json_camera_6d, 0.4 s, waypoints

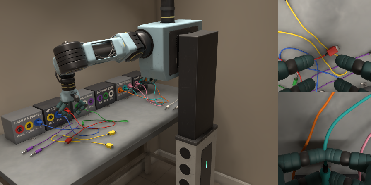R 79 -50 1888, 4 95 32, -65 27 -71, 0, tips 19 -4 106, 19 5 106, -19 12 108, -19 -11 107. L -304 110 1231, 4 94 33, -82 22 -53, 25, tips 19 21 109, 19 -20 109, -19 -20 109, -19 20 109. Base. Camera 641, -4 -94 -33
{"right": {"position": [0.079, -0.050, 1.888], "rotation": [0.761, 0.182, -0.623, -0.648, 0.271, -0.712], "gripper": 0.000, "thumb": [0.019, -0.004, 0.106], "index": [0.019, 0.005, 0.106], "middle": [-0.019, 0.012, 0.108], "ring": [-0.019, -0.011, 0.107]}, "left": {"position": [-0.304, 0.110, 1.231], "rotation": [0.572, 0.252, -0.781, -0.820, 0.219, -0.529], "gripper": 0.025, "thumb": [0.019, 0.021, 0.109], "index": [0.019, -0.020, 0.109], "middle": [-0.019, -0.020, 0.109], "ring": [-0.019, 0.020, 0.109]}, "base": [0.000, 0.000, 0.000]}

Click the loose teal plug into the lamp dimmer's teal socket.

{"right": {"position": [0.076, -0.048, 1.889], "rotation": [0.766, 0.185, -0.615, -0.641, 0.278, -0.715], "gripper": 0.000, "thumb": [0.019, 0.008, 0.095], "index": [0.019, -0.013, 0.087], "middle": [-0.019, -0.010, 0.086], "ring": [-0.019, 0.011, 0.085]}, "left": {"position": [-0.303, 0.110, 1.231], "rotation": [0.572, 0.252, -0.781, -0.820, 0.220, -0.529], "gripper": 0.025, "thumb": [0.019, 0.021, 0.109], "index": [0.019, -0.021, 0.109], "middle": [-0.019, -0.021, 0.109], "ring": [-0.019, 0.021, 0.109]}, "base": [0.000, 0.000, 0.001]}
